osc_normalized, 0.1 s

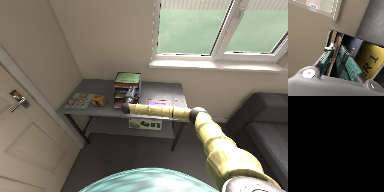R 907 -64 180, 96 -29 -1, 0 1 -100, 16. Base. Head -11 43. Camera 132 -17 809, 72 -14 -68, -19 -98 0

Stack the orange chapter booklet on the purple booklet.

[0.036, -0.008, 0.002, 0.000, 0.000, 0.000, 0.71, 0.000, 0.000, 0.000, 0.000, 0.000]
